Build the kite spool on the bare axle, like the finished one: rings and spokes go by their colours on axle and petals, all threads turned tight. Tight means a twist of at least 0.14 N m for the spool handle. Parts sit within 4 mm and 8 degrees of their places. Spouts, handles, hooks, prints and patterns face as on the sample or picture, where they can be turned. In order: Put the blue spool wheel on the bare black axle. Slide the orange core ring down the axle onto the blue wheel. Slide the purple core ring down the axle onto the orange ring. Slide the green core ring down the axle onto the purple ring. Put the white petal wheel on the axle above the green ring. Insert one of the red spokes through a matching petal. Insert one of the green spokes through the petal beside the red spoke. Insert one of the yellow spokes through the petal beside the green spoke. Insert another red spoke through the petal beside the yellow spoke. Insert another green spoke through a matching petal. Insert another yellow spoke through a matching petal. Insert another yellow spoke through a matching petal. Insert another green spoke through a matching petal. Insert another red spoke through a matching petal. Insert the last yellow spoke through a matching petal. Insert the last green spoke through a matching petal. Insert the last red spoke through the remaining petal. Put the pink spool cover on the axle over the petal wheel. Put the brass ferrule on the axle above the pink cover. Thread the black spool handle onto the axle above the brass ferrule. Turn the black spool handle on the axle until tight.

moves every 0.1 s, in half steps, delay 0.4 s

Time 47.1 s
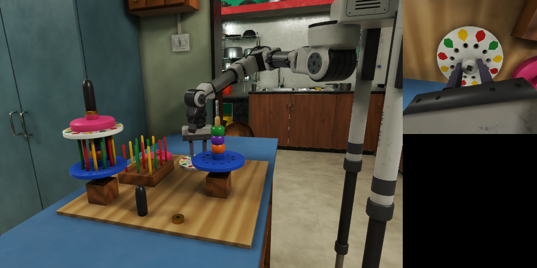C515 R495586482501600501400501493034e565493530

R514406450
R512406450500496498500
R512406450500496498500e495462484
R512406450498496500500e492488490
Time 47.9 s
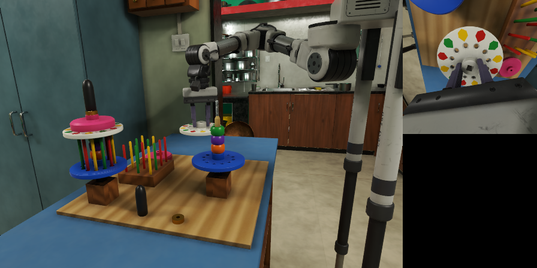C515 R500547465500600501401501489034e565474525

R514420444500496500500
R516434435500496500500
R519458419500494500500e443494468
R521480407500494500500e431504464
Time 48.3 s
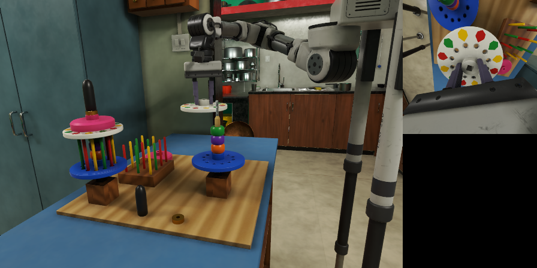C515 R502526455500600501401501487034e560471522

R521498409500494500500
R521506417498494500500e441502458
R516516441498496500500e447528472
R509524468e465530485
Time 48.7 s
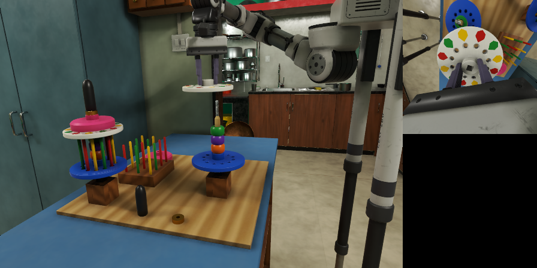C515 R506514439500600501401500483034e549467514

R502518488500498500500
hold
hold
hold
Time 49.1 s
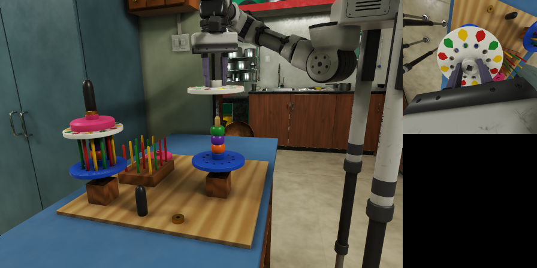C515 R509516423500600501402500480034e538470508

R500514502
R500530502
R500548500
R500558500
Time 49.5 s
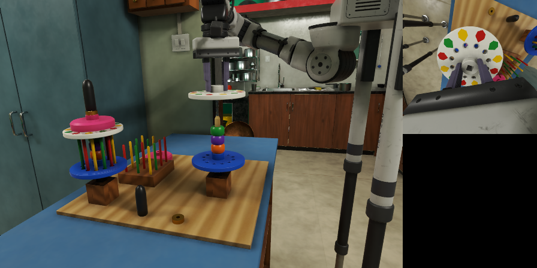C515 R509518422500600501402500479034e538470507

R502560500
R502554500
R500544500
R500532500
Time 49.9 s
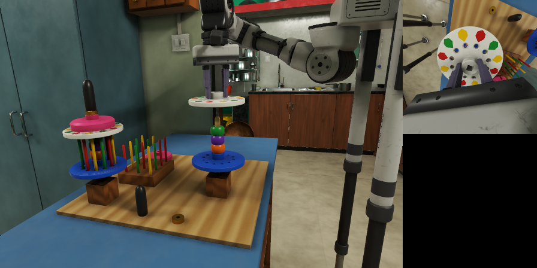C515 R510526423500600501402500479034e537474508

R500518500
hold
hold
R500502500500500500522
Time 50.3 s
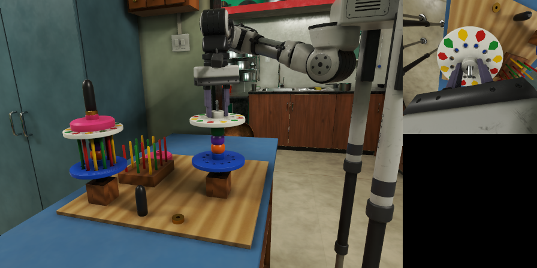C515 R510537423500600501402500479034e536478509

hold
hold
hold
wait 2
R500488500
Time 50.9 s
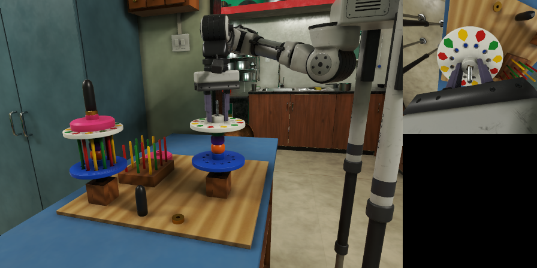C515 R510538423500600501402500479038e536479509

R498472500
R494448506500500500468
R488426514
R481424521
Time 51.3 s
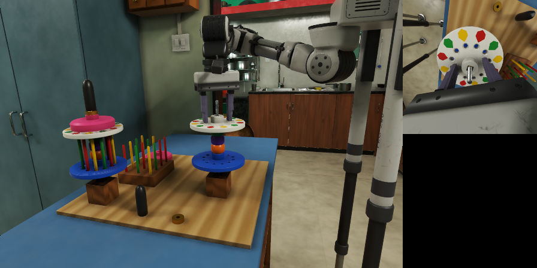C515 R510538423500600501402500479056e536478509

R471442531
R458474543
R448508554
R442532562500502500500
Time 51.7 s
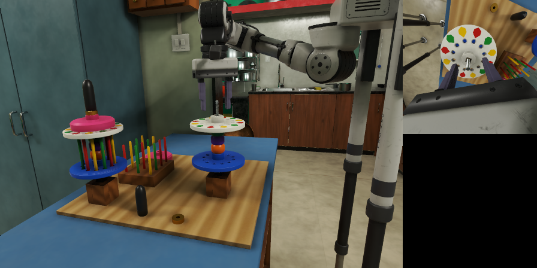C515 R508525425500600501402500479054e539473509

R440546564
R440552564
R442552562
R442552562
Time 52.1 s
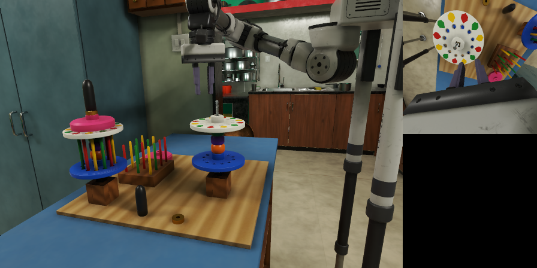C515 R498522435500600501402500479024e542477513

R440554562
R440554562
R440552564
R444554560
